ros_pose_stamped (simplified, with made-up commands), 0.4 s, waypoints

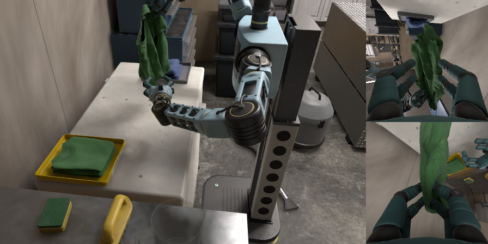R 463 -11 444, 60 32 -73, -62 77 -17, 0, tips 18 -6 132, 19 10 132, -19 9 132, -19 -8 132. L 416 141 217, 30 -95 -5, 95 30 0, 42, tips 19 29 131, 19 -29 131, -19 -30 131, -19 29 131. Base. Camera 193 1132 764, 10 -80 -59, -99 -13 1
right_pose: {position: {x: 0.4628, y: -0.0109, z: 0.4441}, orientation: {x: -0.337, y: 0.868, z: 0.042, w: 0.362}}
right_gripper: {position: 0.0000}
right_thumb: {thumb_x: 0.0180, thumb_y: -0.0056, thumb_z: 0.1320}
right_index: {index_x: 0.0186, index_y: 0.0104, index_z: 0.1322}
right_middle: {middle_x: -0.0186, middle_y: 0.0089, middle_z: 0.1323}
right_ring: {ring_x: -0.0186, ring_y: -0.0075, ring_z: 0.1325}
left_pose: {position: {x: 0.4164, y: 0.1410, z: 0.2171}, orientation: {x: 0.426, y: 0.584, z: -0.410, w: 0.556}}
left_gripper: {position: 0.0418}
left_thumb: {thumb_x: 0.0189, thumb_y: 0.0288, thumb_z: 0.1308}
left_index: {index_x: 0.0186, index_y: -0.0292, index_z: 0.1309}
left_middle: {middle_x: -0.0186, middle_y: -0.0296, middle_z: 0.1308}
left_ring: {ring_x: -0.0186, ring_y: 0.0294, ring_z: 0.1311}
base: {forward: 0.0000, left: 0.0000, turn_left: 0.000}

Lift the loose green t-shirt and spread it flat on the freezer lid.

right_pose: {position: {x: 0.4684, y: -0.0105, z: 0.4491}, orientation: {x: -0.262, y: 0.897, z: 0.011, w: 0.356}}
right_thumb: {thumb_x: 0.0184, thumb_y: 0.0252, thumb_z: 0.1102}
right_index: {index_x: 0.0186, index_y: -0.0329, index_z: 0.0985}
right_middle: {middle_x: -0.0186, middle_y: -0.0328, middle_z: 0.0981}
right_ring: {ring_x: -0.0186, ring_y: 0.0336, ring_z: 0.0979}
left_pose: {position: {x: 0.4198, y: 0.1328, z: 0.2144}, orientation: {x: 0.415, y: 0.590, z: -0.402, w: 0.564}}
left_gripper: {position: 0.0419}
left_thumb: {thumb_x: 0.0189, thumb_y: 0.0290, thumb_z: 0.1308}
left_index: {index_x: 0.0186, index_y: -0.0293, index_z: 0.1309}
left_middle: {middle_x: -0.0186, middle_y: -0.0297, middle_z: 0.1307}
left_ring: {ring_x: -0.0186, ring_y: 0.0292, ring_z: 0.1311}
